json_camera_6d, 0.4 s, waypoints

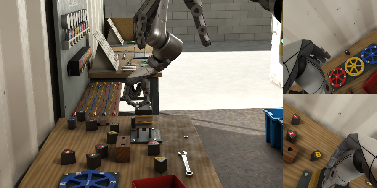R -14 41 1313, 2 97 25, -99 -1 11, 0, tips 18 39 123, 19 61 124, 7 48 68, -11 47 61. L 62 -104 726, 2 97 25, 100 -2 1, 104, tips 9 10 133, 25 -112 135, 6 -113 135, -11 -113 131. Base. Camera 1349, -2 -97 -25
{"right": {"position": [-0.014, 0.041, 1.313], "rotation": [-0.111, 0.250, -0.962, -0.994, -0.012, 0.111], "gripper": 0.000, "thumb": [0.018, 0.039, 0.123], "index": [0.019, 0.061, 0.124], "middle": [0.007, 0.048, 0.068], "ring": [-0.011, 0.047, 0.061]}, "left": {"position": [0.062, -0.104, 0.726], "rotation": [-0.018, -0.251, 0.968, 1.000, -0.025, 0.012], "gripper": 0.104, "thumb": [0.009, 0.010, 0.133], "index": [0.025, -0.112, 0.135], "middle": [0.006, -0.113, 0.135], "ring": [-0.011, -0.113, 0.131]}, "base": [0.000, 0.000, 0.000]}

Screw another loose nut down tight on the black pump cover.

{"right": {"position": [-0.015, 0.045, 1.316], "rotation": [-0.779, 0.170, -0.603, -0.626, -0.188, 0.757], "gripper": 0.000, "thumb": [0.018, 0.050, 0.119], "index": [0.021, 0.052, 0.119], "middle": [0.007, 0.048, 0.068], "ring": [-0.011, 0.047, 0.060]}, "left": {"position": [0.061, -0.104, 0.727], "rotation": [-0.018, -0.249, 0.968, 1.000, -0.025, 0.012], "gripper": 0.104, "thumb": [0.009, 0.010, 0.133], "index": [0.025, -0.112, 0.135], "middle": [0.006, -0.113, 0.135], "ring": [-0.011, -0.113, 0.131]}, "base": [0.000, 0.000, -0.001]}
